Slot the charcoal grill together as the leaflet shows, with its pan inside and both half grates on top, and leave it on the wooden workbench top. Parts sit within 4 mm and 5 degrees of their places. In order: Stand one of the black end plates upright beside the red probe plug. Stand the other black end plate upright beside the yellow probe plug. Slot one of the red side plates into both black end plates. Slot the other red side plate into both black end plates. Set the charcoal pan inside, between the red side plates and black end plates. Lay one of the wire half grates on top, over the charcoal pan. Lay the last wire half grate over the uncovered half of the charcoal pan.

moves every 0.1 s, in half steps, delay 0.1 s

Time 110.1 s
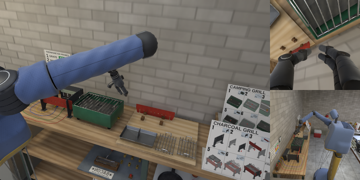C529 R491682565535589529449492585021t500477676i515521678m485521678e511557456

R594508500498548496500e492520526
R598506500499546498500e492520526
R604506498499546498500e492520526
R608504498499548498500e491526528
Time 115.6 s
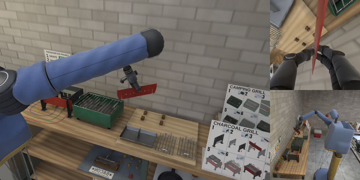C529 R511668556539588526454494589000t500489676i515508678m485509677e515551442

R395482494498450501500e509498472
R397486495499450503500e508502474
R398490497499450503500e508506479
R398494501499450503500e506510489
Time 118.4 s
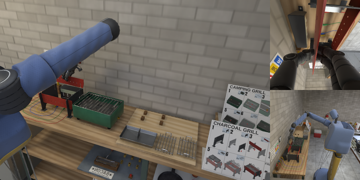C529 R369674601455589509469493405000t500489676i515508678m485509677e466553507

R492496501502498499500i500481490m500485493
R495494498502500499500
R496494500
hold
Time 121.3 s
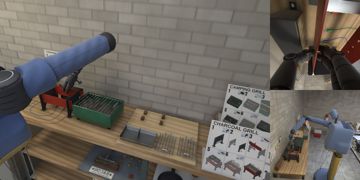C529 R366704602454589506470492405000t500489676i515509678m485509678e460573515

hold
R500500500
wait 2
R498502501t500510496i500490496m500492497
R499500503t500499500i500499500m500499500
Rt500498500i500501500m500501500
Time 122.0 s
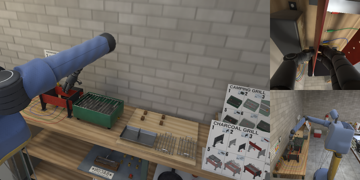C529 R366705602454589507470492405000t500490676i515509678m485509678e460574515

R498500501t500497500i500502500m500502500
R498498501t500496500i500502499m500503499
R497492499t500492500i500508499m500507499
R497478497t500492501i500510499m500509500
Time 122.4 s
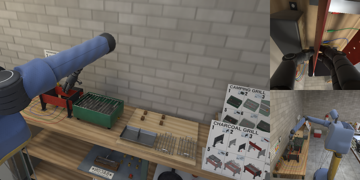C529 R366705603454589507470492405004t500486676i515513679m485513678e460574516

R498466496m500507500
R504452494i500504500m500503500
R511442491t500498500i500500501e510462487
R531442482499496498500i500499500
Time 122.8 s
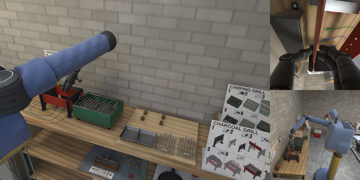C529 R366698603455589507470492405020t500479677i515522678m485521678e461570514

R552448470498492496500
R571452458497486493500
R581456451498482490500
R583462446497480488500e515440469
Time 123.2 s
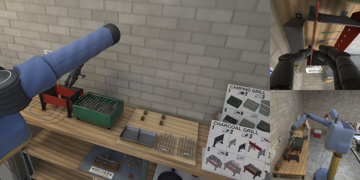C529 R378687596457590504475492403021t500478676i515521678m485521678e467558507

R582468444496478486500e505434472
R582470444495474485500e503440472
R582472442497472484500e516464471
R583474441497472484500e519470470
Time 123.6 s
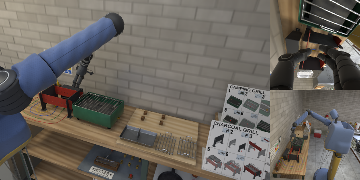C529 R397679584465594497491493401021t500478676i515521678m485521678e472544499

R584478439498472481500e522478471
R584482437500472480500e529490467
R580484434500470480500e528488466
R580488434500468480500e530490465
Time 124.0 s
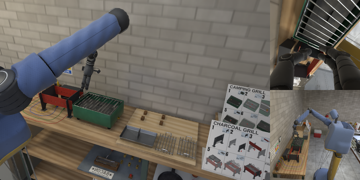C529 R416675571478597492510494401021t500478676i515521678m485521678e479539489

R580494434503468481500e531494462
R582498433503468481500e540502456
R584502432504468481500e544508452
R583506435506468480500e551518447
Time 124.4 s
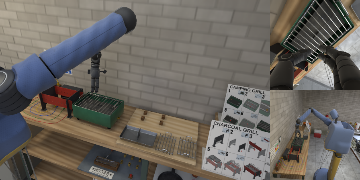C529 R435674556493599491532494406021t500478676i515521678m485521678e488537479

R582510433506468480500e555524441
R585512434507468482500
R585514436508468483500
R581516436511468484500
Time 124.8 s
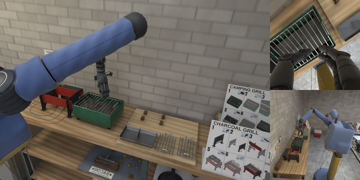C529 R454676542508600497553494416021t500478676i515521678m485521678e500540464

R581518436511470484500e547508414
R584520437511470486500e546514407
R584520439511470486500
R584522439512472488500
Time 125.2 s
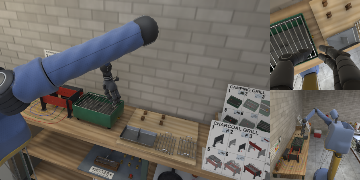C529 R473681529517598509571494430021t500478676i515521678m485521678e510541444

R584524437513474490500e553548367
R580524438513476490500e546550362
R575524443512478493500e539558360
R572526444510478493500e532568359
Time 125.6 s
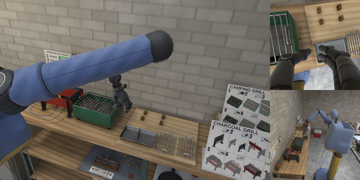C529 R492686516522595522583494445021t500478676i515521678m485521678e521550417

R570524445510480493500e523572354
R568526446511482495500e513578356
R565526449511484495500e505580362
R553522457509488496500e498574387
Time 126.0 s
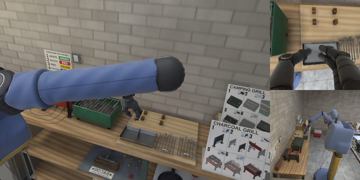C529 R509693504521592532591494458021t500478676i515521678m485521678e526564386

R535514471505492498500e496566417
R520506485e496548447
R506502493e498530470
R499498498502500499500
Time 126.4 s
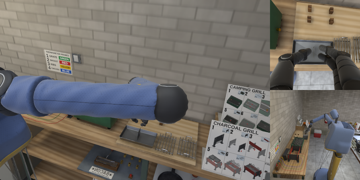C529 R518697497520591537593494464021t500478676i515521678m485521678e526577368

R497498499
hold
hold
R497496499
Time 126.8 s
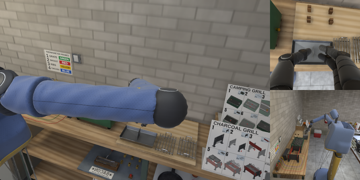C529 R518697497520590538593494464021t500478676i515521678m485521678e525579366

hold
hold
R496496500
hold
R495496498
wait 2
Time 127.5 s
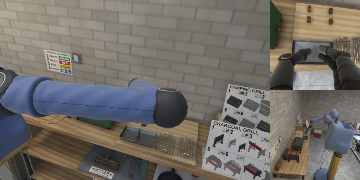C529 R518697497520590538593494464021t500478676i515521678m485521678e525579366

R496514502e502512504
R495534502e503522507
R492558501
R491570500500500500500t500504500i500496500m500497500
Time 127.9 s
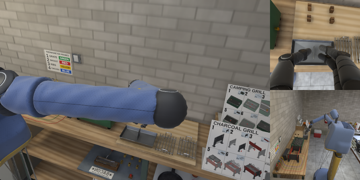C529 R518701497520590538593494464021t500478676i515521678m485521678e526581368

R493566499i500495500m500496500
R495552498t500505500m500496500e502530505
R497536497t500505500i500495500m500496500e500532496
R496526495t500504500i500495500m500496500e501524497
